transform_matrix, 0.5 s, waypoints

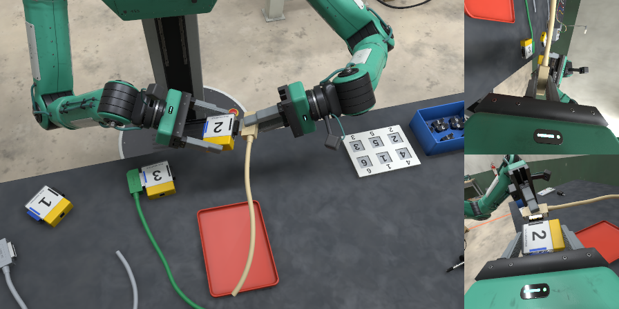R 512 84 146, 27 92 -27, 96 -28 0, 79. L 521 150 164, -2 -94 -34, -9 -34 94, 17. Camera 1010 32 846, -53 8 -85, 15 99 0
right matrix: 0.080 0.961 0.265 0.512 0.262 -0.277 0.924 0.084 0.962 -0.005 -0.274 0.146; gripper: 0.079
left matrix: 0.996 -0.093 -0.017 0.521 -0.047 -0.335 -0.941 0.150 0.082 0.938 -0.338 0.164; gripper: 0.017

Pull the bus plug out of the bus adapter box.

right matrix: 0.078 0.961 0.265 0.512 0.269 -0.276 0.923 0.081 0.960 -0.001 -0.280 0.146; gripper: 0.069
left matrix: 0.995 -0.097 -0.012 0.528 -0.043 -0.332 -0.942 0.174 0.088 0.938 -0.335 0.174; gripper: 0.000
